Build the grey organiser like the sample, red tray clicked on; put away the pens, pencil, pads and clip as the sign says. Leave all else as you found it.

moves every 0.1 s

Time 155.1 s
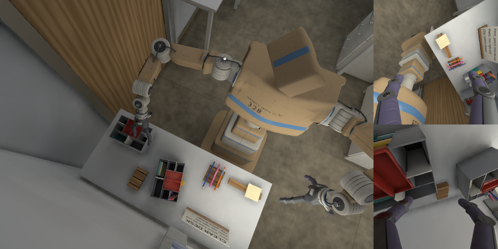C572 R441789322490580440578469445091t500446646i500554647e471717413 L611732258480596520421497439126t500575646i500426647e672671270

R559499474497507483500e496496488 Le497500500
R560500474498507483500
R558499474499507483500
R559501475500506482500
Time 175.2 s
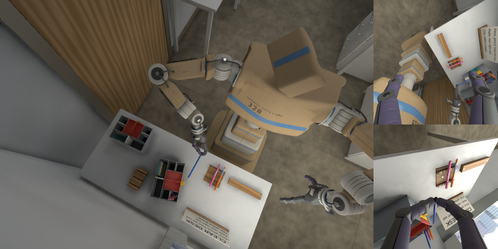C572 R519794305516577438575450457001t500491645i500508646e468718382 L611732258480596520421497439126t500575646i500426647e673671271

R453464522501521478500
R454466522501525475500
R454467522501526473500
R454469521502526472500
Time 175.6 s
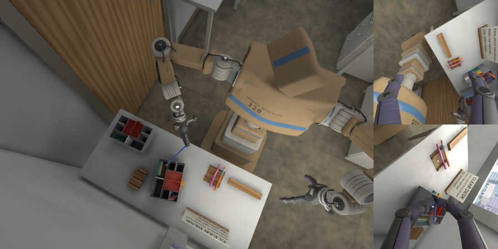C572 R497778316521570432527429435001t500491645i500508646e471717414 L611732258480596520421497439126t500575646i500426647e672671271

R453470521502525471500
R453472522502524471500
R452472522503524470500
R453473522503523470500
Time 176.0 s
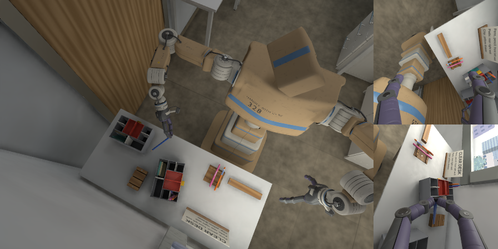C572 R476766325525563426472432432001t500491645i500508646e478720428 L611732258480596520421497439126t500575646i500426647e672671271

R453474522503522469500
R454476521504521469500
R455479520505521468500
R456481520505520468500
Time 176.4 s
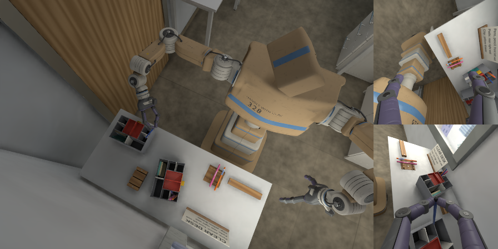C572 R456757334529554421426460445001t500491645i500508646e478719429 L611732258480596520421497439126t500575646i500426647e672671271

R459484519505519468500
R464489516505518469500
R474500511504513477500
R485510507503508486500
